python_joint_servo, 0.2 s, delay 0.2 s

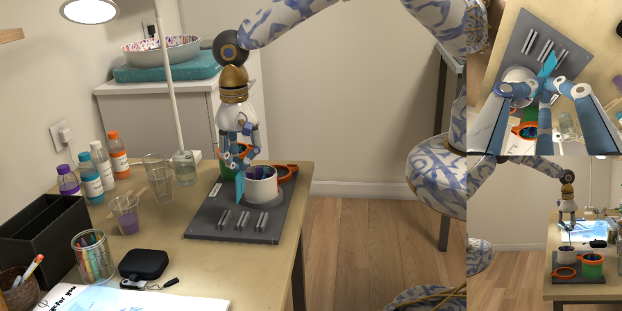R joints -18 40 -21 80 16 60 9, 609 48 160, 4 1 -100, 97 -25 4, 0, tips 0 -9 146, 6 5 145, -6 5 145. Torso joints 477. Camera 560 893 566, 6 -91 -41, -99 -2 -11
arm.servo_j([-0.318, 0.706, -0.367, 1.400, 0.282, 1.042, 0.149])
arm.gripper.move(0.000)
arm.move_thumb(0.000, -0.009, 0.146)
arm.move_index(0.006, 0.005, 0.145)
arm.move_middle(-0.006, 0.005, 0.145)
torso.move(0.477)

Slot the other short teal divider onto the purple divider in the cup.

arm.servo_j([-0.153, 0.641, -0.348, 1.403, 0.317, 1.151, -0.011])
arm.gripper.move(0.007)
arm.move_thumb(0.000, 0.008, 0.136)
arm.move_index(-0.010, -0.008, 0.132)
arm.move_middle(0.009, -0.008, 0.133)
